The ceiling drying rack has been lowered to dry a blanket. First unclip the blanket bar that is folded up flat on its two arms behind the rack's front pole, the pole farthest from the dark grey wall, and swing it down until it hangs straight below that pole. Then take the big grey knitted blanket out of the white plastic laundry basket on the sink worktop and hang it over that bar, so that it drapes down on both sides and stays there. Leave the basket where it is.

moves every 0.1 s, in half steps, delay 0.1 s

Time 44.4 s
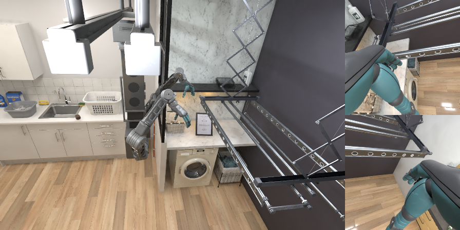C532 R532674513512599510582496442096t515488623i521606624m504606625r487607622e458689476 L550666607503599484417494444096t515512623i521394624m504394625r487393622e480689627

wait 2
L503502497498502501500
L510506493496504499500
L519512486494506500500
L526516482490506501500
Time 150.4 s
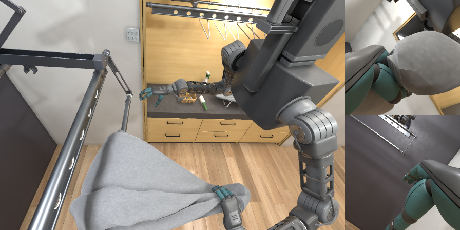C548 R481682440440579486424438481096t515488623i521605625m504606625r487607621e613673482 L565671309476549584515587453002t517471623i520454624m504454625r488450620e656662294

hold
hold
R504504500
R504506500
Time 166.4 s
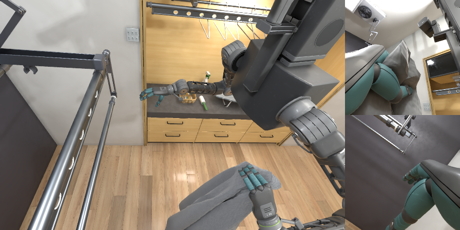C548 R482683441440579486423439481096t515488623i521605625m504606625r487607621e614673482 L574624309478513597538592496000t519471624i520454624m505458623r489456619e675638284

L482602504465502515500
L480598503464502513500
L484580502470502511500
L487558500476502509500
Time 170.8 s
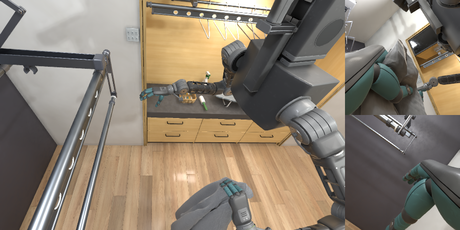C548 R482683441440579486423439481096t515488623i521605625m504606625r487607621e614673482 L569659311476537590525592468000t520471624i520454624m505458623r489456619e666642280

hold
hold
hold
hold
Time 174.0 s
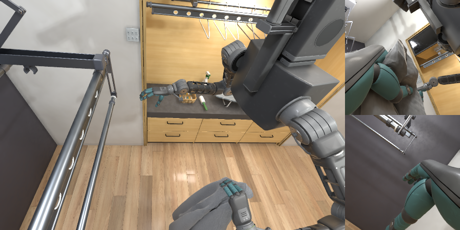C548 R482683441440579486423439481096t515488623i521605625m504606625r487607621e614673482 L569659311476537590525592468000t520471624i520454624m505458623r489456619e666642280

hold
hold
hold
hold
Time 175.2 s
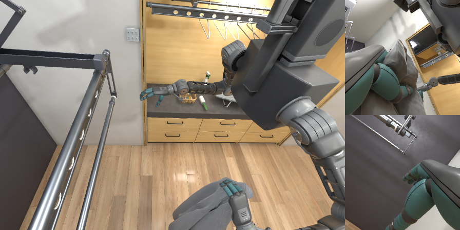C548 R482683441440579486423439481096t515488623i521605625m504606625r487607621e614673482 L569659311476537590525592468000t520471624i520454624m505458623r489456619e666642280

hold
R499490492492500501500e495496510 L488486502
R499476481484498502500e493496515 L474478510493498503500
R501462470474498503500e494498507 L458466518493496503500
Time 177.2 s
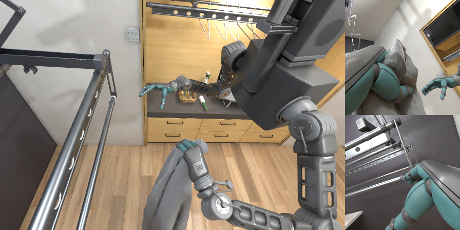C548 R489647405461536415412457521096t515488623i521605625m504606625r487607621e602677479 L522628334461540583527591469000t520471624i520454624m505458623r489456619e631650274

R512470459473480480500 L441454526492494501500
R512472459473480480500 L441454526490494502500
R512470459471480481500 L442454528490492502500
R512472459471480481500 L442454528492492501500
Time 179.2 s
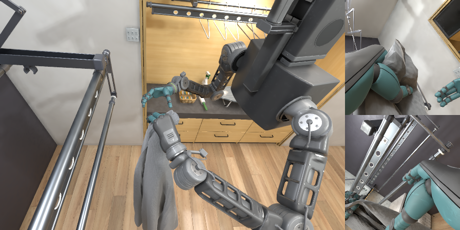C548 R496633386496504400400492504096t515488623i521605625m504606625r487607621e590679474 L496612347452543576528590467000t520471624i520454624m505458623r489456619e603644274

hold
hold
hold
hold
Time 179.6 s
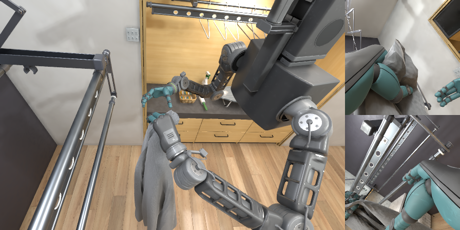C548 R496633386496504400400491504096t515488623i521605625m504606625r487607621e590679474 L496612347452543576528590467000t520471624i520454624m505458623r489456619e603644274

hold
hold
hold
hold
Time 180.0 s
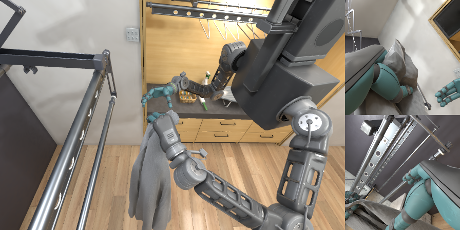C548 R496633386496504400400491504096t515488623i521605625m504606625r487607621e590679474 L496612347452543577528590467000t520471624i520454624m505458623r489456619e603644274

hold
hold
hold
hold
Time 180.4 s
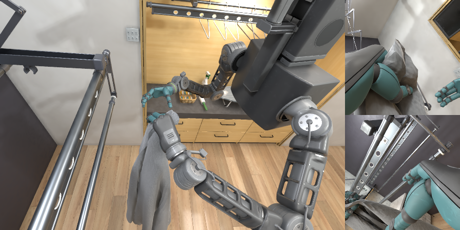C548 R496633386496504400400491504096t515488623i521605625m504606625r487607621e590679474 L496612347452543577528590467000t520471624i520454624m505458623r489456619e603644274

hold
hold
hold
hold
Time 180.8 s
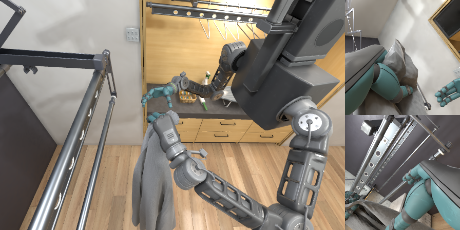C548 R496633386496504400400491504096t515488623i521605625m504606625r487607621e590679474 L496612347452543576528590467000t520471624i520454624m505458623r489456619e603644274

hold
hold
hold
hold
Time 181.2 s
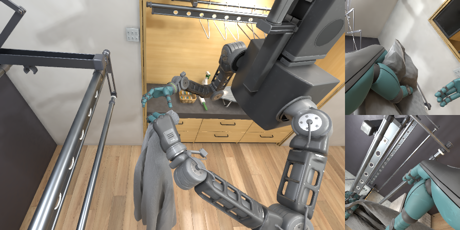C548 R496633386496504400400491504096t515488623i521605625m504606625r487607621e590679474 L496612347452543576528590467000t520471624i520454624m505458623r489456619e603644274

hold
hold
hold
hold
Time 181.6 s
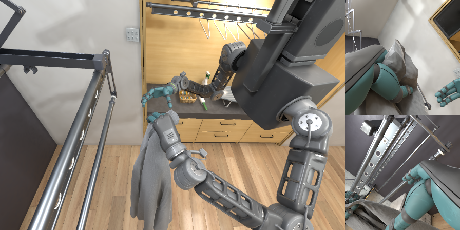C548 R496633386496504400400491504096t515488623i521605625m504606625r487607621e590679474 L496612347452543577528590467000t520471624i520454624m505458623r489456619e603644274

hold
hold
hold
hold
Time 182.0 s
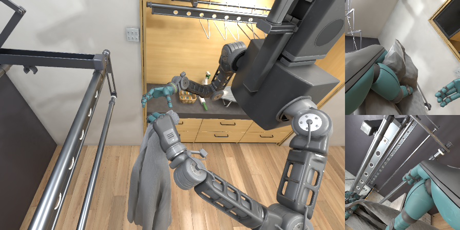C548 R496633386496504400400491504096t515488623i521605625m504606625r487607621e590679474 L496612347452543577528590467000t520471624i520454624m505458623r489456619e603644274

hold
hold
hold
hold
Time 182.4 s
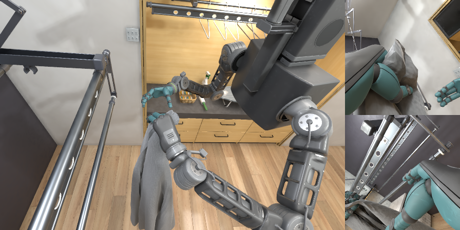C548 R496633386496504400400491504096t515488623i521605625m504606625r487607621e590679474 L496612347452543576528590467000t520471624i520454624m505458623r489456619e603644274

hold
hold
hold
hold
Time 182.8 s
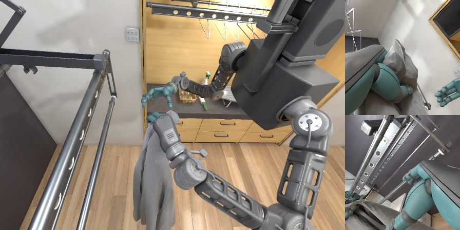C548 R496633386496504400400491504096t515488623i521605625m504606625r487607621e590679474 L496612347452543576528590467000t520471624i520454624m505458623r489456619e603644274

hold
hold
hold
hold
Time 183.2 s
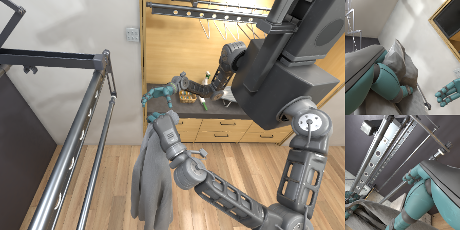C548 R496633386496504400400491504096t515488623i521605625m504606625r487607621e590679474 L496612347452543577528590467000t520471624i520454624m505458623r489456619e603644274

hold
hold
hold
hold
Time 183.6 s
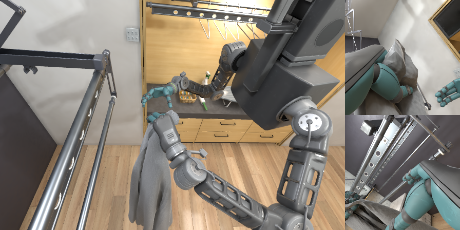C548 R496633386496504400400491504096t515488623i521605625m504606625r487607621e590679474 L496612347452543577528590467000t520471624i520454624m505458623r489456619e603644274

hold
hold
hold
hold
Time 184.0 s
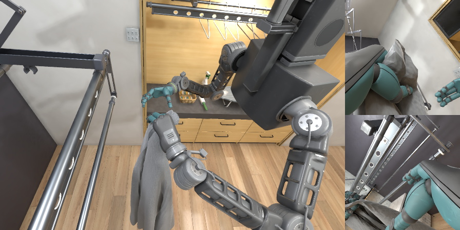C548 R496633386496504400400491504096t515488623i521605625m504606625r487607621e590679474 L496612347452543576528590467000t520471624i520454624m505458623r489456619e603644274

hold
hold
hold
hold
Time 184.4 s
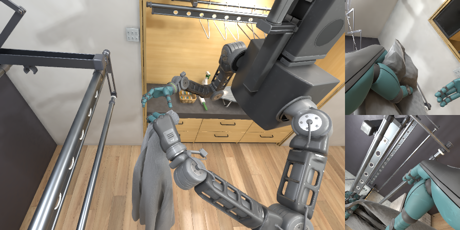C548 R496633386496504400400491504096t515488623i521605625m504606625r487607621e590679474 L496612347452543576528590467000t520471624i520454624m505458623r489456619e603644274

R497498480e488502496
R496498461e475504490
R494496438e462504478
R493496424e458504467
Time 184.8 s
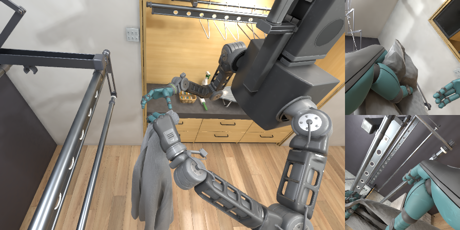C548 R496632383496504400400491504096t515488623i521605625m504606625r487607621e587679473 L496612347452543577528590467000t520471624i520454624m505458623r489456619e603644274

R494494415e453502460
R494496417500498500500e456500461
R494498421e457498465
R495498425e458496467
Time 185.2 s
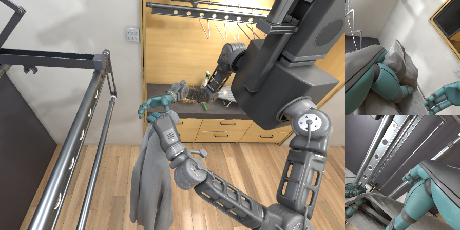C548 R495632367496503400400492503096t515488623i521605625m504606625r487607621e578680466 L496612347452543577528590467000t520471624i520454624m505458623r489456619e603644274

R497500429e459496470
R496500433e462494472
R495500436e462492472
R496500437e464490471
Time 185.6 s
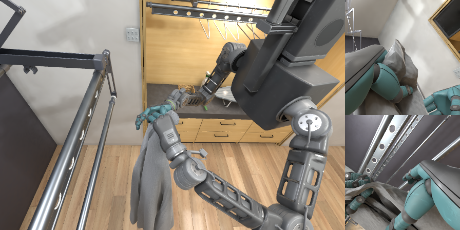C548 R494632352497504400400492503096t515488623i521605625m504606625r487607621e570679459 L496612347452543576528590467000t520471624i520454624m505458623r489456619e603644274

R497502448e468490478
R498500460e474492486
R497500480e483494494
Re493498498
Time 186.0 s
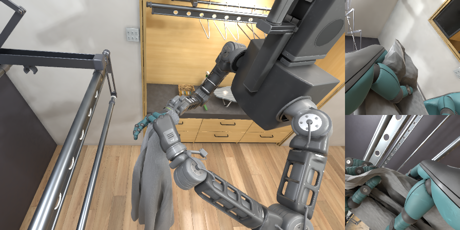C548 R494632341497503400400492503096t515488623i521605625m504606625r487607621e563677455 L496612347452543576528590467000t520471624i520454624m505458623r489456619e603644274

hold
Rt500511502i500495501m500495500r500494500
hold
Rm500495500r500495500
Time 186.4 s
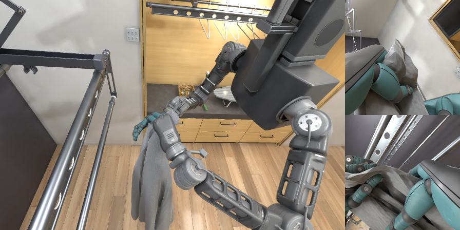C548 R493632340497503400400492503096t515490623i521603625m504605625r487605621e563677454 L496612347452543577528590467000t520471624i520454624m505458623r489456619e603644274

Rt500505500m500495500r500494500
Rt500504500m500495500r500494500
Rt500504500i500504498m500495500r500494500
Rt500505500i500508498m500495500r500494500
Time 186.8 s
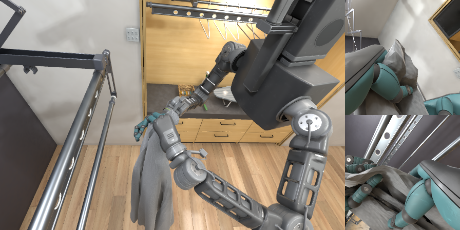C548 R493632340497503400400492503081t515500624i521595627m504598625r487596621e563677454 L496612347452543577528590467000t520471624i520454624m505458623r489456619e603644274

Rm500495500r500494500
Rt500505500m500495500r500494500
Rt500505500i500503499m500495500r500495500
Rm500495500r500495500
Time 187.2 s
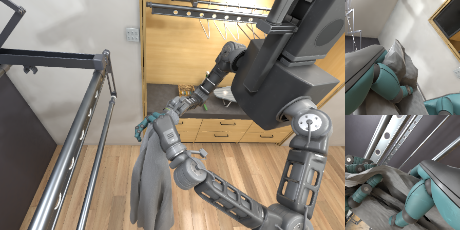C548 R493632340497503400400492503078t515504624i521603625m504592625r487589621e563677454 L496612347452543576528590467000t520471624i520454624m505458623r489456619e603644274

Rt500505500m500495500r500495500
Rm500495500r500495500
Rt500504500m500495500r500495500
Rt500504500m500495500r500495500
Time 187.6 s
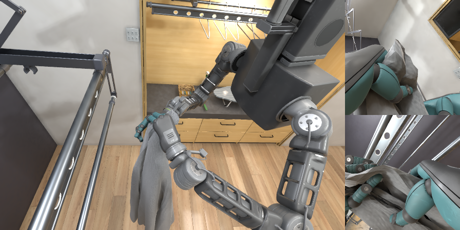C548 R493632340497503400400492503071t515508624i521603625m504585625r487583621e563677454 L496612347452543577528590467000t520471624i520454624m505458623r489456619e603644274

Rt500499500m500495500r500495500
Rm500495500r500495500
Rm500495500r500495500
Rm500495500r500495500
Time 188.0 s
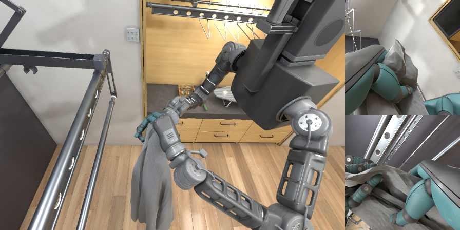C548 R493632340497503400400492503069t515507624i521603625m504579625r487577621e563677454 L496612347452543577528590467000t520471624i520454624m505458623r489456619e603644274

Rm500495500r500495500
Rm500495500r500495500
Rm500495500r500495500
Rm500495500r500495500
